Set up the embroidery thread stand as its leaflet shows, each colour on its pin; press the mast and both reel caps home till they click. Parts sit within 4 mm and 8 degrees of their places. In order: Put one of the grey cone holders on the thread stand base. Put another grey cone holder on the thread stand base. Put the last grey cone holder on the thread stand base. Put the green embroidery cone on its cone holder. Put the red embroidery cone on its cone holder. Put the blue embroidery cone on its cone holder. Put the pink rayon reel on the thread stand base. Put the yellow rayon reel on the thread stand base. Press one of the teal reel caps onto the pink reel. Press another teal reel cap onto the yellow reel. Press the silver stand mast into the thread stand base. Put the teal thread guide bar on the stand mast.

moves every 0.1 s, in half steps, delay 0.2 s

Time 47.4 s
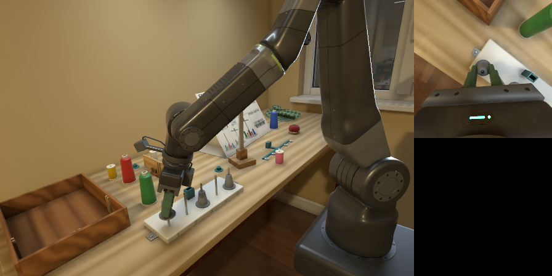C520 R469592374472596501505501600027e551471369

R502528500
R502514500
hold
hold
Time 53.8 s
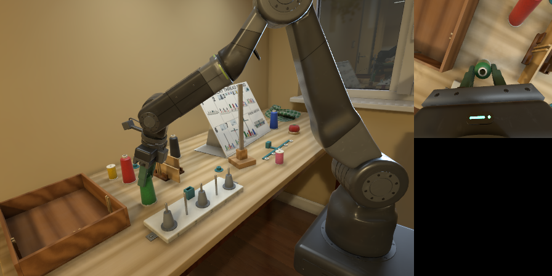C520 R447586408467594509525500597037e538477380

R519424471500492500500
R530422452500490500500
R541430438500488500500
R546440429498486500500
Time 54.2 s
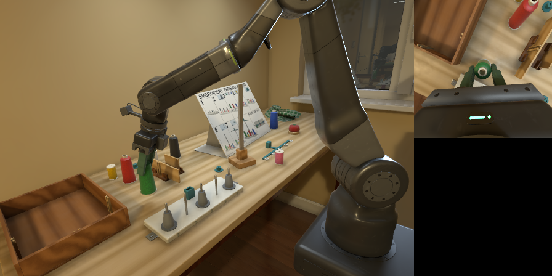C520 R451572402466594507520500598037e549472378

R551450423498486500500
R552460419500486500500
R551468421500488500500
R543486434498492500500
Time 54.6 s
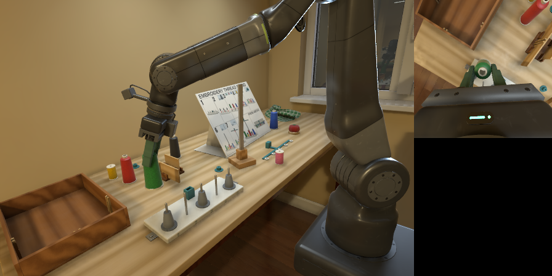C520 R461561386466594504510500599037e565467374

R532502453498494500500
R517516472
R508522487500498500500
R503518496
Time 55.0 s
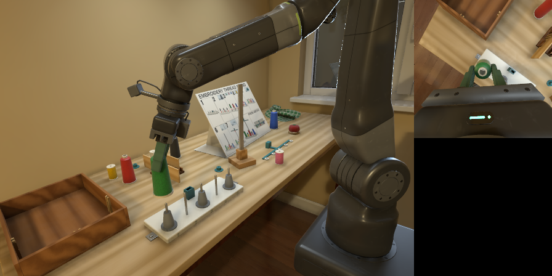C520 R468561375466594502506500600037e572466372

R502508500
R502502502
hold
hold
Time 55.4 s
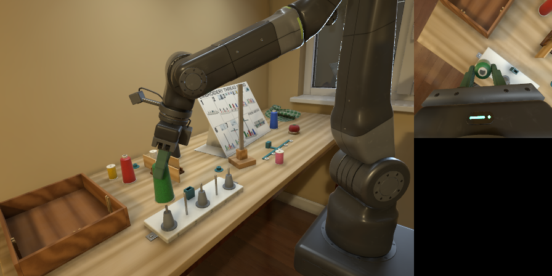C520 R468563374466594502505500600037e571466372

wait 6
R502506502
R502514502
R502520502
R502524500
R502528500
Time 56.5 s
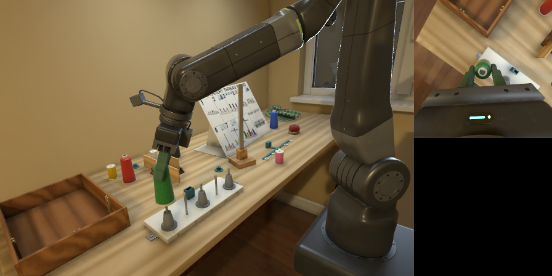C520 R468566374465594502505500600037e569466372

R502530500
R502532500
R502536500
R500536500
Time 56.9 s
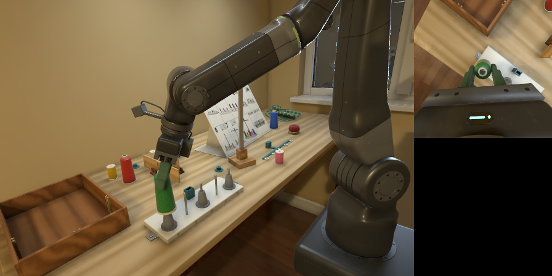C520 R468572374466594502505500600037e566467371

R502534500
R502530502
R502522502
R502512500
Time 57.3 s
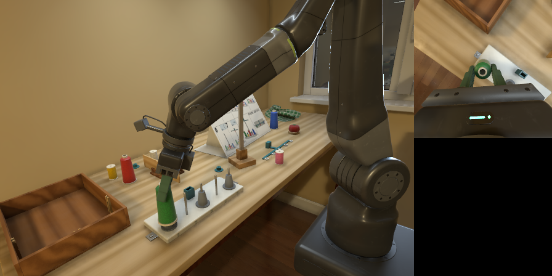C520 R468580374466594502505500600037e561468370

hold
hold
hold
R502500500498500500510
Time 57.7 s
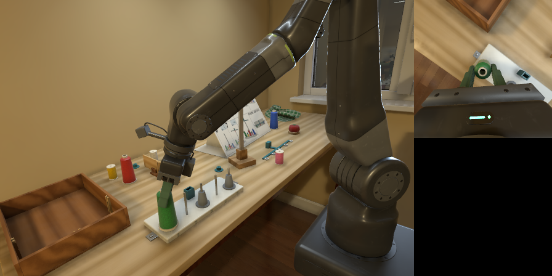C520 R468582374465594502505500600037e560468370

hold
hold
hold
hold
hold
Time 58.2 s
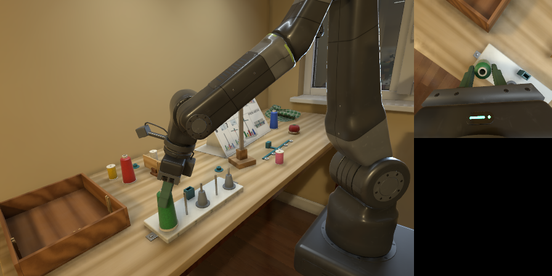C520 R468582374465594501505500600047e560469370

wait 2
R502484500
R502466502
R502448502
R497438508
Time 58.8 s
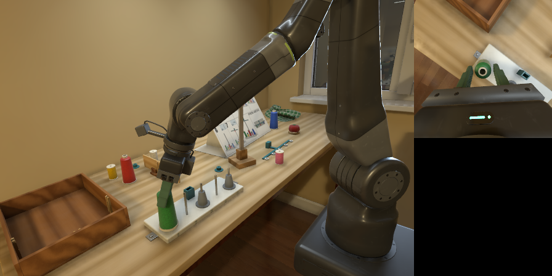C520 R468579374466594501505501600047e562468371

R483442528500502500500
R465454551500506500515
R452470571500508500500
R444482584502510500500
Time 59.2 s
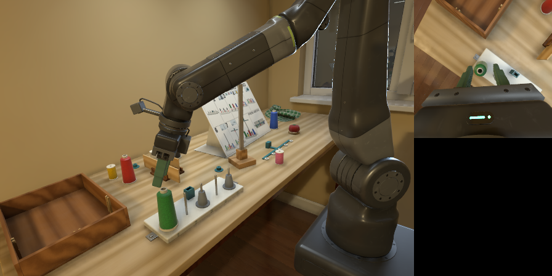C520 R464567380465594502507501600047e565467373

R441490588502512500500
R441494588500512500500
R441494588500512500500
R441496590502512500500
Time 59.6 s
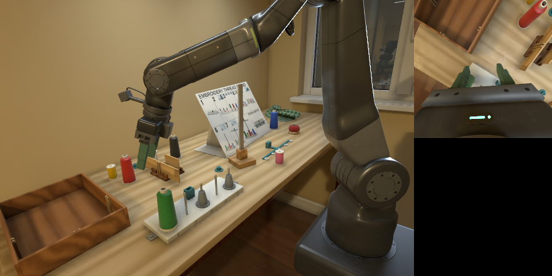C520 R452565398466594505515501599062e553470377

R441496588502512502500
R441496588500512502500
R443498586500512500500
R444502584502512500500
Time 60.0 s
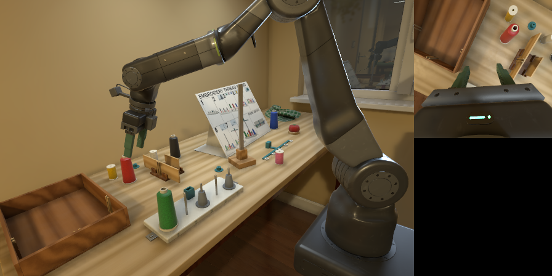C520 R438564418467594507523501597062e539477384

R444504582502512500500
R449508579502510502500
R456518568500508502500
R465526553
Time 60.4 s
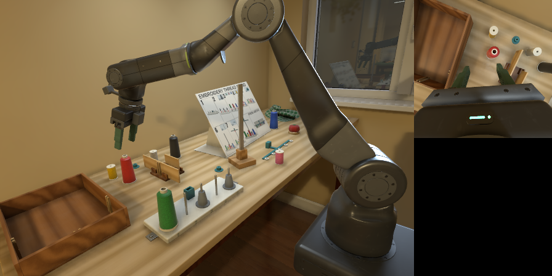C520 R425565436468594511532500595062e526486392

R479532531502502500500
R494530513502502500500
R502520502
R502512500
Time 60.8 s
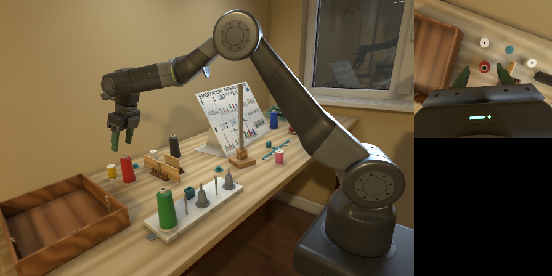C520 R420572443468594512534500594062e519493396

hold
hold
hold
hold
